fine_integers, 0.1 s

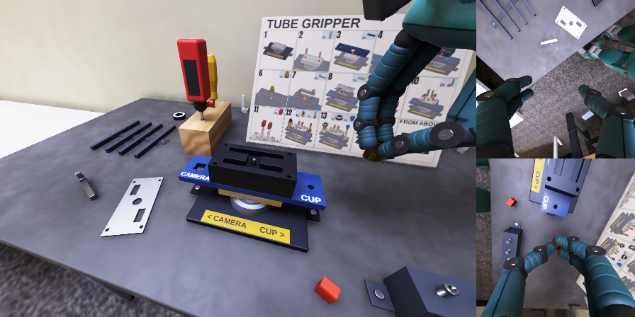R 344 -160 141, 11 -2 -99, 99 7 10, 0, tips 0 -9 145, 12 7 146, -12 10 146. L 331 327 276, 0 -1 -100, -82 -57 0, 72, tips 0 45 145, 12 -44 147, -12 -43 147. Base. Head 0 38. Camera 195 0 234, 79 0 -61, 0 -100 0
34412,-16032,14141,20838,22245,849,43,0,-891,14487,1152,706,14579,-1151,1017,14626,33055,32714,27568,27771,-14573,19,7178,0,4514,14531,1151,-4403,14673,-1152,-4346,14651,0,0,0,-17,6595

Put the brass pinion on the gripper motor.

35525,-9811,14241,18538,24265,988,0,0,-471,14300,1152,426,14443,-1151,637,14490,33024,32733,27582,27761,-14568,33,7220,0,4572,14526,1152,-4450,14666,-1152,-4357,14653,1,4,-1,-19,6591
